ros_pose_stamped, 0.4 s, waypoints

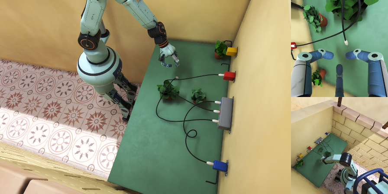R 509 25 154, 46 -20 -87, -67 57 -48, 34, tips 0 -25 133, 22 12 133, -21 12 132. Base. Camera 655 -669 1043, -26 42 -87, 95 28 -15
pose: {position: {x: 0.5089, y: 0.0249, z: 0.1537}, orientation: {x: -0.423, y: 0.869, z: -0.195, w: 0.168}}
gripper: {position: 0.0336}
thumb: {thumb_x: 0.0000, thumb_y: -0.0249, thumb_z: 0.1330}
index: {index_x: 0.0217, index_y: 0.0124, index_z: 0.1326}
middle: {middle_x: -0.0212, middle_y: 0.0122, middle_z: 0.1324}
base: {forward: 0.0000, left: 0.0000, turn_left: 0.000}

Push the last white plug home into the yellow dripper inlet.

pose: {position: {x: 0.5091, y: 0.0173, z: 0.0888}, orientation: {x: -0.512, y: 0.815, z: -0.265, w: 0.057}}
gripper: {position: 0.0331}
thumb: {thumb_x: 0.0000, thumb_y: -0.0243, thumb_z: 0.1333}
index: {index_x: 0.0213, index_y: 0.0127, index_z: 0.1325}
middle: {middle_x: -0.0213, middle_y: 0.0121, middle_z: 0.1324}
base: {forward: 0.0000, left: -0.0001, turn_left: 0.000}
